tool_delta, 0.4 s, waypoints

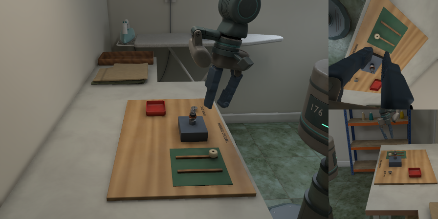R 123 297 633, -20 98 -7, -94 -22 -27, 27. Camera 472, 0 45 89, 100 1 0

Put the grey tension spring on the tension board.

R453510469484502586500
